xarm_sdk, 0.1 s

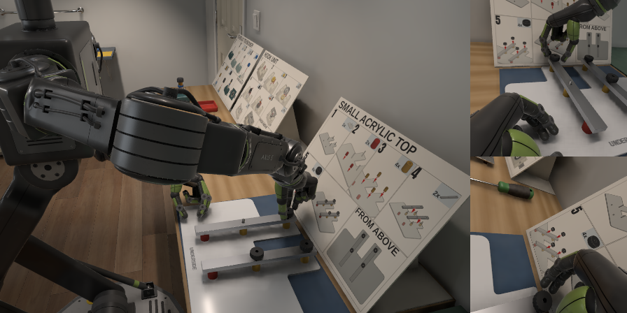R 502 -222 62, 1 1 -100, 68 73 1, 32, tips 15 23 125, 24 70 125, 7 70 125, -10 40 66, -21 39 60. L 290 -138 28, -1 -71 -71, -100 2 -1, 20, tips 15 -29 124, 24 -64 125, 6 -65 125, -10 -40 67, -21 -39 60. Base. Camera 230 -824 544, 21 86 -47, 97 -24 0
right.set_servo_cartesian([502.1, -222.1, 61.9, 179.3, 0.4, 136.8])
right.set_gripper_position(284)
right.move_thumb(15.1, 23.2, 124.6)
right.move_index(23.8, 70.2, 125.1)
right.move_middle(6.6, 70.3, 125.3)
right.move_ring(-9.8, 39.9, 66.0)
right.move_little(-21.0, 39.4, 59.7)
left.set_servo_cartesian([289.9, -137.6, 27.7, -179.6, -45.0, -91.5])
left.set_gripper_position(180)
left.move_thumb(15.2, -29.2, 124.2)
left.move_index(23.7, -64.2, 125.4)
left.move_middle(6.3, -64.9, 125.0)
left.move_ring(-9.7, -40.0, 66.5)
left.move_little(-20.7, -38.9, 59.7)
base.move(0.0, 0.0, 0.0)

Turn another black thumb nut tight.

right.set_servo_cartesian([501.6, -222.8, 60.8, 179.2, 0.3, 150.3])
right.set_gripper_position(281)
right.move_thumb(15.3, 23.0, 124.6)
right.move_index(23.8, 69.5, 125.1)
right.move_ring(-9.8, 39.9, 65.6)
right.move_little(-21.6, 39.4, 59.2)
left.set_servo_cartesian([290.0, -136.2, 22.3, -180.5, -44.5, -90.8])
left.set_gripper_position(197)
left.move_thumb(15.2, -29.1, 123.8)
left.move_index(23.8, -63.8, 125.1)
left.move_middle(5.6, -68.1, 126.8)
left.move_ring(-9.9, -40.1, 65.9)
left.move_little(-21.2, -39.0, 59.8)
base.move(0.0, 0.1, 0.0)
